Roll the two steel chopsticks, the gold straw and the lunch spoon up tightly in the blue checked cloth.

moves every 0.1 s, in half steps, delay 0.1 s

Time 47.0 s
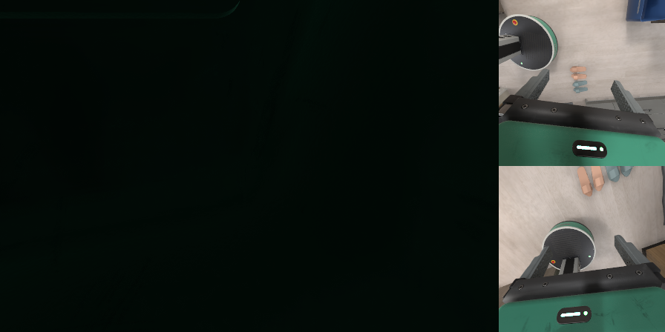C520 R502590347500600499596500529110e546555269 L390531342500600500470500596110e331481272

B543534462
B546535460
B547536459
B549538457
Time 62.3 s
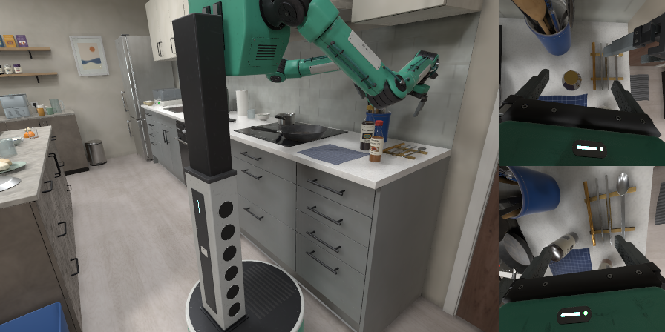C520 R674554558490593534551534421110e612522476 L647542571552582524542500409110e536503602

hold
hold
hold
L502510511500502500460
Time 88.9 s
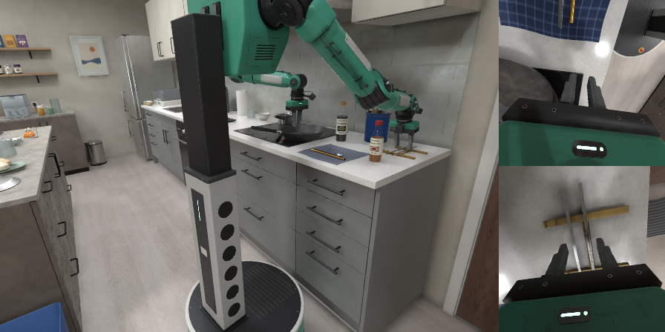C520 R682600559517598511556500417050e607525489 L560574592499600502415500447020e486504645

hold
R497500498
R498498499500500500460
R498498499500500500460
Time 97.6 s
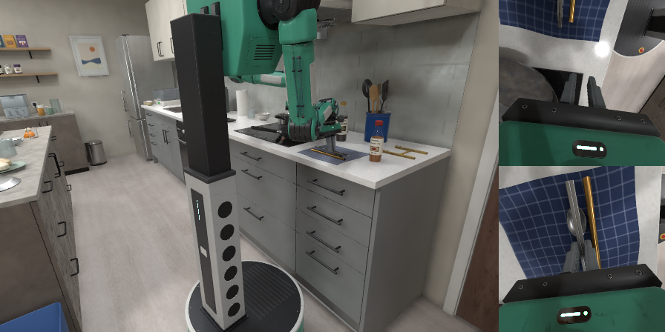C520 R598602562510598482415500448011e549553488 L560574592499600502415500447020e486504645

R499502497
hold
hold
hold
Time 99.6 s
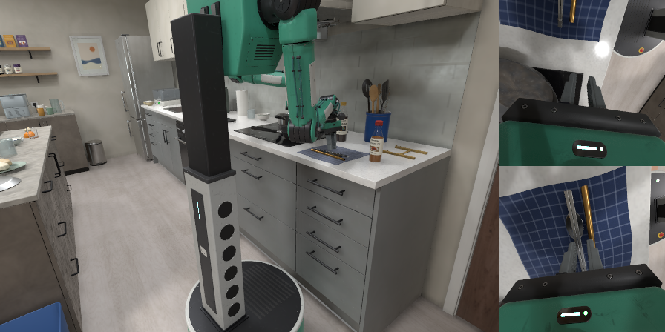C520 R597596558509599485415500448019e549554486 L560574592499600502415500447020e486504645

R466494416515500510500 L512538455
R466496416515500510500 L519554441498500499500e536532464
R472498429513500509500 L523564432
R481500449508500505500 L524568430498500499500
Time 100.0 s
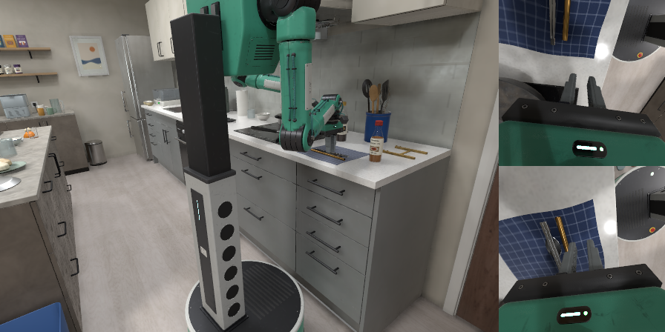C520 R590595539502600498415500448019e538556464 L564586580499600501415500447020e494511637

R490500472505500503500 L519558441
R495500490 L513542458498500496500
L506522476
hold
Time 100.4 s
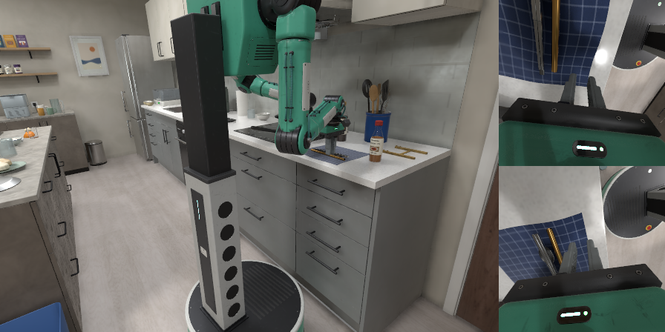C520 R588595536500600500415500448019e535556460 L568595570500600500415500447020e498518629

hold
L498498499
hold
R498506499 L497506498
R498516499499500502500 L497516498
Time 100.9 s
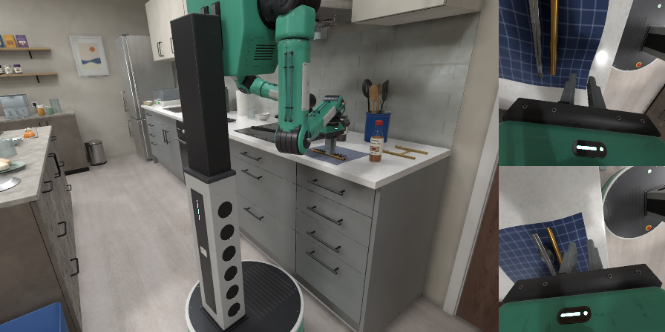C520 R588595536500600500415500448019e535556461 L568596570500600500415500447020e498518629

R498528499 L495528497499500502500
R498538499e507500497 L495538497
R498538499 L497538498
R499526497 L498526499
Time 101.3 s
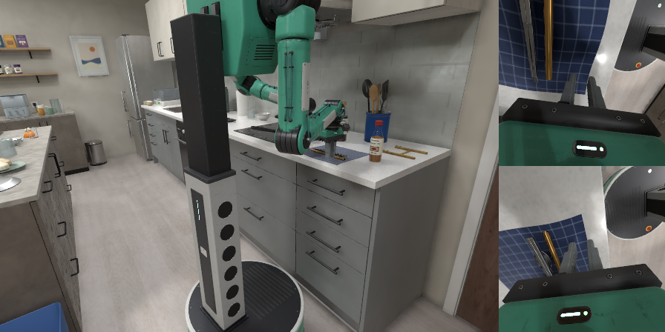C520 R588602536499600499415499448019e536556460 L567603570499600499415499447020e498521626

R498514499 L498512499
L496508499
hold
hold
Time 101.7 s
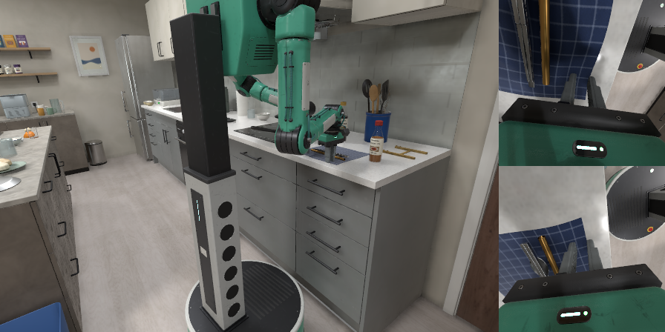C520 R588605536499600500415499448019e536556460 L567604570500600499415500447020e498521625

R502502501500500500492 L499508502501500503490
R503504502500500500491 L501506503501500503490
R505504503500500500491 L502506504500500500492
R508504503 L504506505500500500495
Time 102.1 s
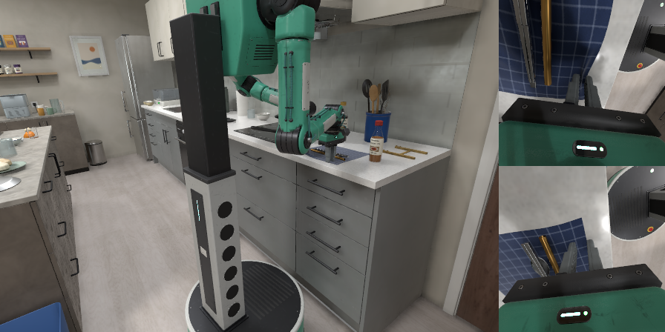C520 R589605536499600500415499448019e536556461 L568604570500600499415499448006e498521625

R508504503 L504506505
R504504501500500500495 L504506505
R502504501500500500495
hold
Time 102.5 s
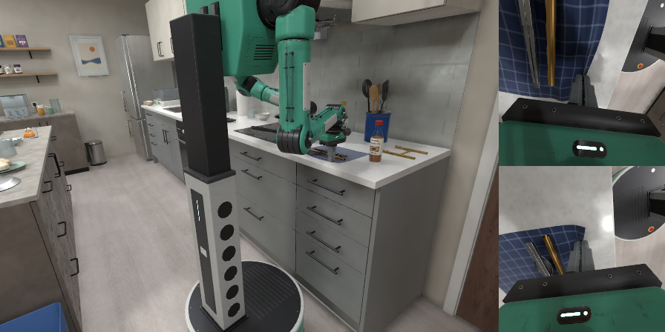C520 R590605537499600500415499448000e537556462 L569604571499600499415499448002e499521625

hold
hold
hold
hold
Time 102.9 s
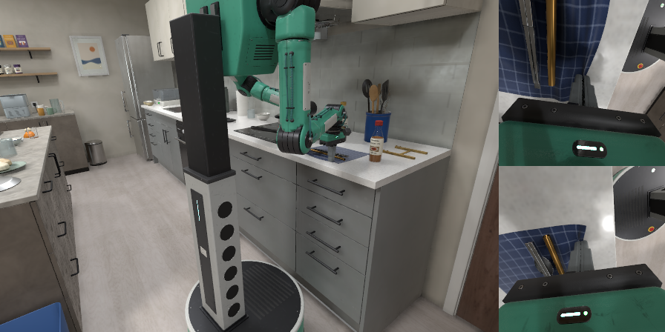C520 R590605537499600500415499448000e537556462 L569604571499600499415499448002e499521625

hold
R498496499
R497486498500500500520
R495472497
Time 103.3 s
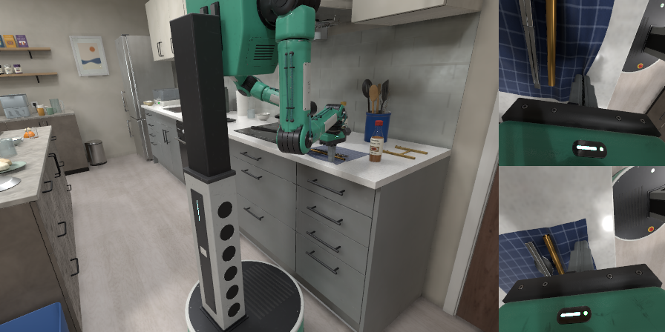C520 R590603537499600500415499448000e537556462 L569604571499600499415499448002e499521625

R492466495501500498500
R490470493
R490480493
R495488497
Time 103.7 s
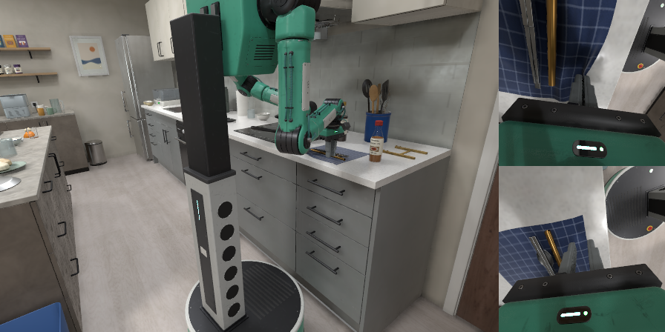C520 R589598536500600500415500448020e536556461 L569604571499600499415499448002e499521625

hold
hold
hold
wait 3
R497500501
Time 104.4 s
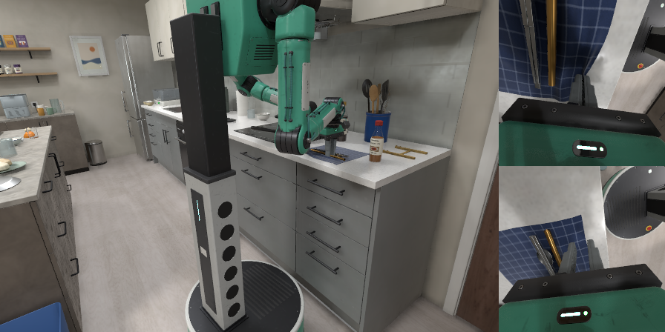C520 R588597536500600500415500448020e535556461 L569604571499600499415499448002e499521625

hold
hold
hold
R502508501
R504516501499500502500
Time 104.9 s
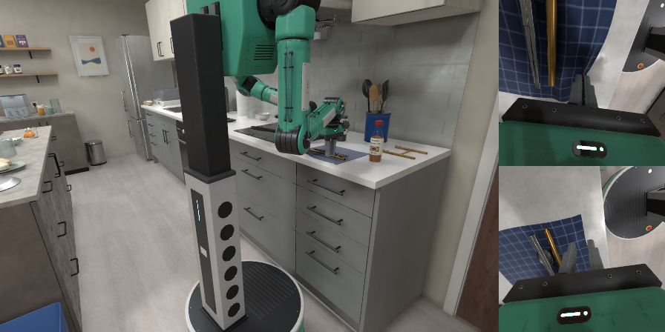C520 R588597536500600500415500448020e535556461 L569604571499600499415499448002e499521625

R504526501
R502532501e508500498
R500526500
R498518499
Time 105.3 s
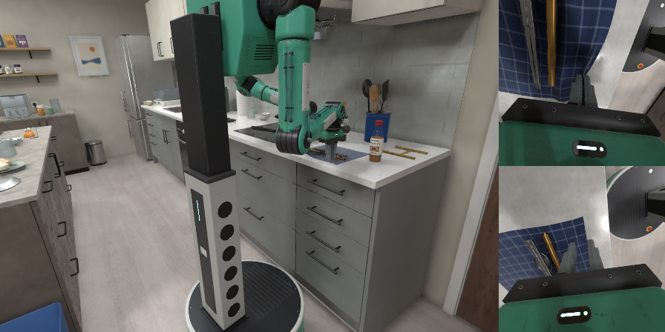C520 R589604536499600499415499448020e537556461 L569604571499600499415499448002e499521625

hold
hold
R498504499
hold
R498504499500500500490
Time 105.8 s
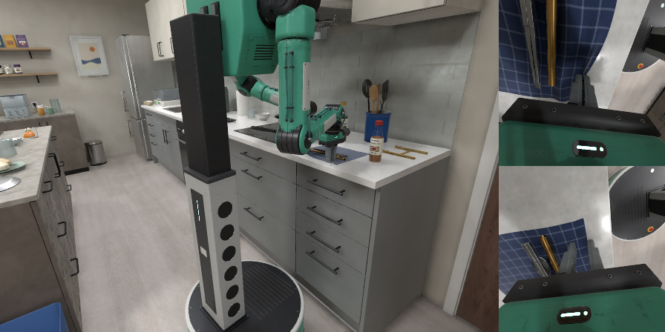C520 R589605536499600500415499448020e536556460 L569604571499600499415499448002e499521625

R502504501500500500490
R503504502500500500491
R505504503500500500497
R505504503500500500495
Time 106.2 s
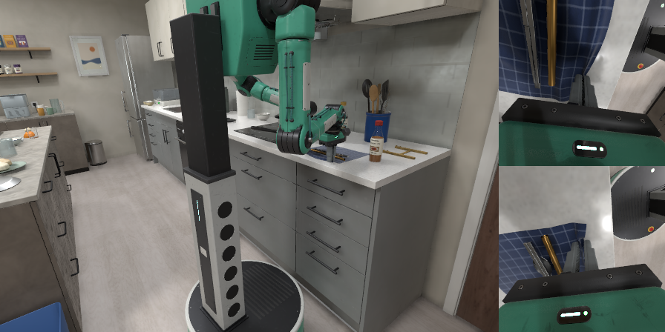C520 R590605537499600500415499448005e537556461 L569604571499600499415499448002e499521625

R505504503
R503504502
hold
hold
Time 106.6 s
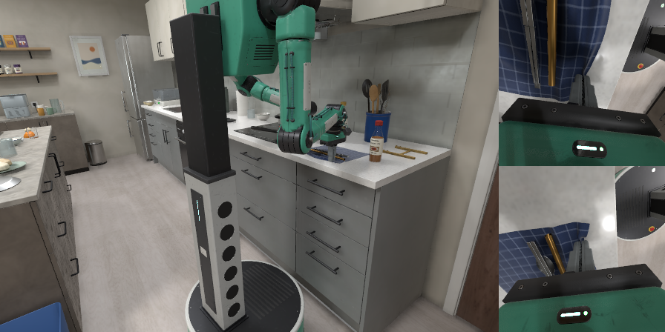C520 R591605538499600500415499448002e538556462 L569604571499600499415499448002e499521625

hold
R501494498 L501496503
R503480499 L506482506
R510462507 L517462511501500498500
R517452511501500498500 L526450515
R531454518 L538454522e527470510
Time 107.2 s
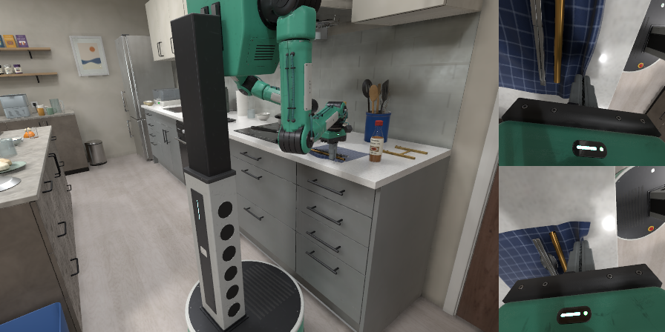C520 R592601538499600500415499448002e539556463 L571601572500600500415499448002e500520626

R545466527 L550466530
R553486532 L556486534
R553504532e550492537 L556506532
R545520527 L548520529
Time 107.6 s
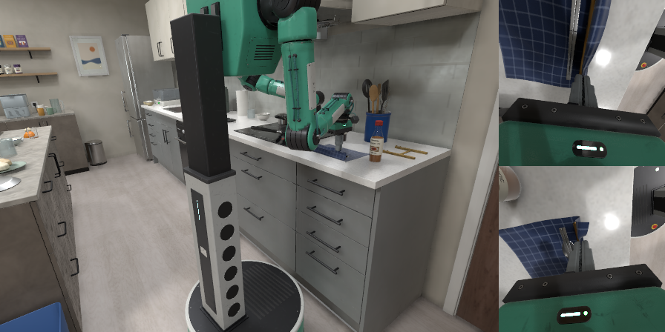C520 R603594545500600500415500448002e549555472 L583594580500600500415499447002e507514626

R534528517 L536526521
R520524510 L523524515
R512516508501500498512 L514516512501500498512
R508510505 L510508507
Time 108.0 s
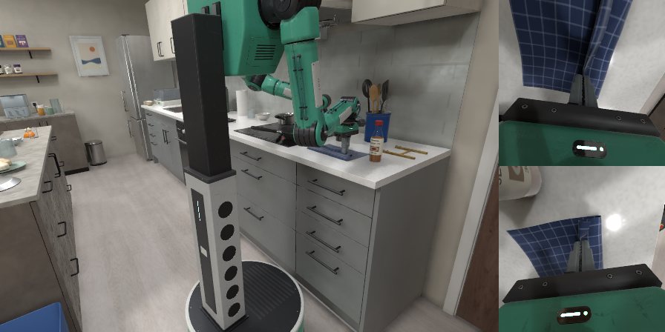C520 R609599549499600500415499448002e553554475 L590599584499600500415499448002e511515623

R507504504500500500516 L508504505501500498506
R510500507 L513500509
R515500510 L523498515
R527498517 L541490525
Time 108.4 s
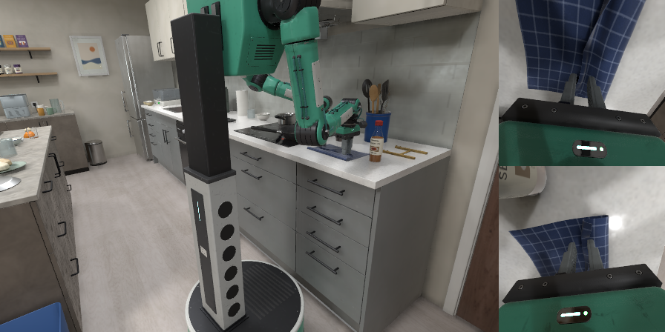C520 R612601551500600500415500448020e555554478 L594601586500600500415500448020e513514620

R540492523 L553480532
R546484528 L546476528
R546478528 L533478519
R536478521 L515484510
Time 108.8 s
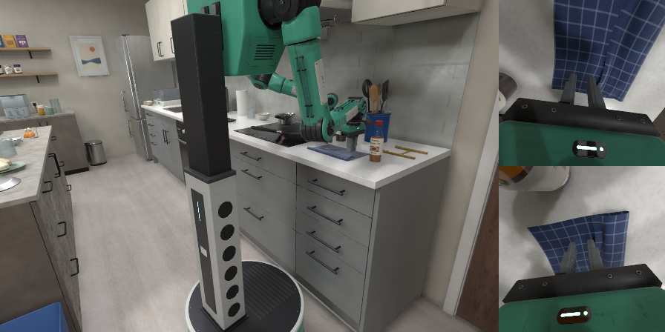C520 R621599556499600500415499448020e563551485 L604597592500600500415500448020e520511617

R522482514
R510490507
R502496501
hold
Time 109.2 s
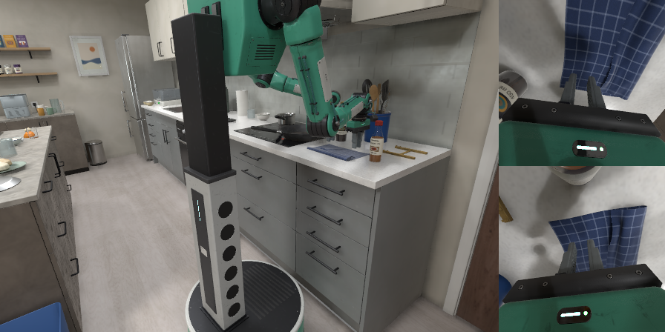C520 R626596559499600500415499448020e566550488 L605596593500600500415500448020e520511617

hold
R508502505e516494505 L510506507
R517506511501500498500e524490511 L522514514
R526512515 L525526516501500498500
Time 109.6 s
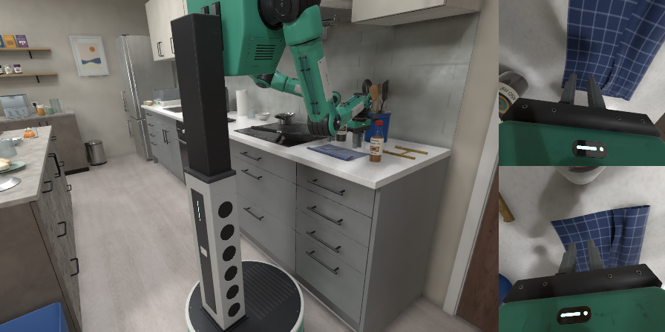C520 R627597560500600500415500448020e567549488 L607597594500600500415500448020e521511616

R530520517 L523534513
R522526514 L512532508
R510530507 L501522503
R501524503 L496510499
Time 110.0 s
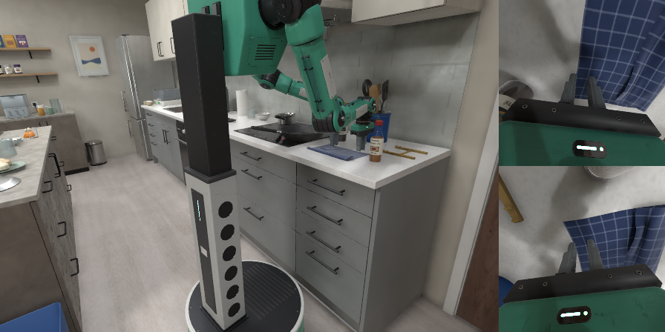C520 R633603563500600500415500448020e572547492 L611605597500600500415500448020e526512608

R497514501
R497506501
hold
hold
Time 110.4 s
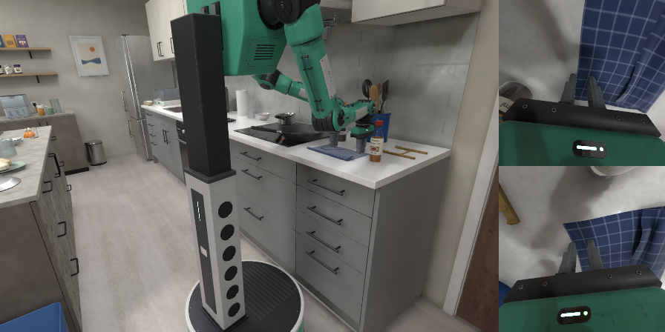C520 R633605563500600500415500448020e572546493 L611605596501600501415501448020e526512608

L497504501
L497508501
hold
hold
R497504498500500500490 L494506498500500500490
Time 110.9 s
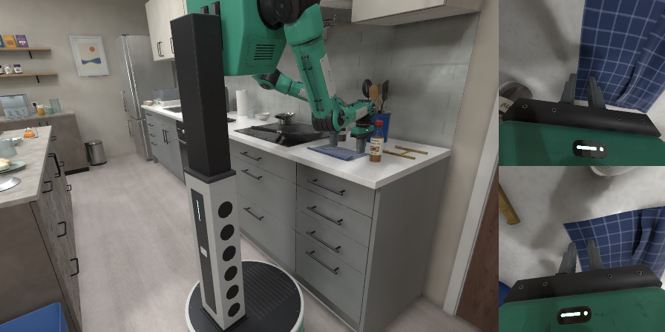C520 R633605563500600500415500448020e572546493 L611605596500600500415501448020e526512607

R493504496500500500490 L492506497500500500490
R492504495501500498497 L491506496501500498497
R490504493500500500495 L488506497501500498495
R488504492 L486506496500500500495
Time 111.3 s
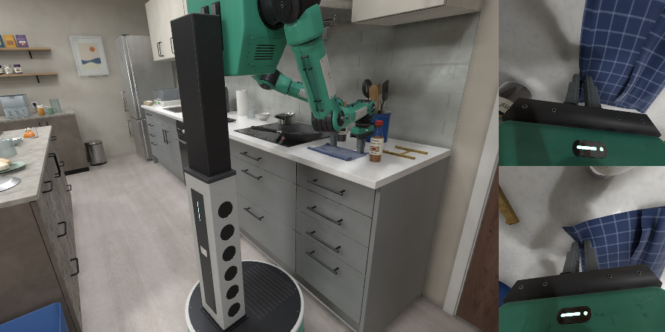C520 R632605563501600501415501448008e571547492 L611605596501600500415501448010e525513608

R490504493
R493504496498500499500 L492506497
hold
hold
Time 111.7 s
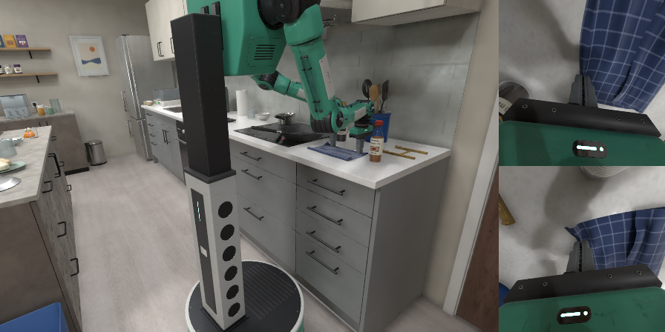C520 R631605562501600501415501448002e570547491 L610605595501600500415501448002e524513609

hold
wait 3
R493494496 L492496497
R488482492 L489486495e498490513
R480462487501500498500 L483466494
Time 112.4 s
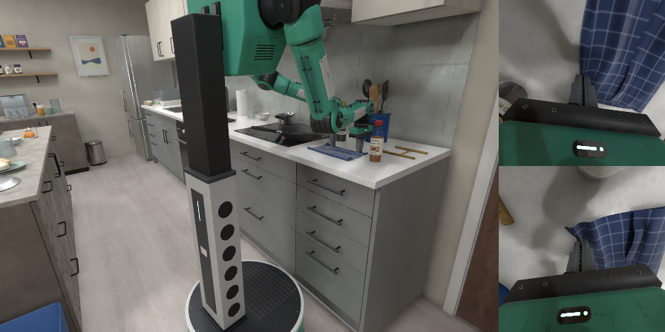C520 R630603562501600500415501448002e569548490 L609604595501600500415501448002e523512611

R467448481502500497500 L474448488502500497500
R454444472507500490500 L458444477507500490500
R443448467508500484500 L446448470510500485500
R432460461510500480500e439524432 L436460463511500483500
